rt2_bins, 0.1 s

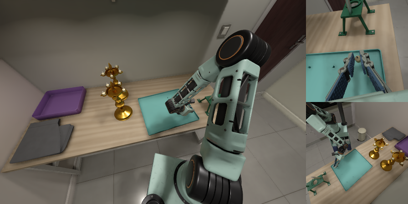R 487 -40 859, 51 -56 -66, -74 -67 -1, 17. Base. Camera -6 151 1503, 61 13 -78, 21 -98 0

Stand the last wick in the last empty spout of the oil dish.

0 123 143 137 128 128 139 227 128 128 128
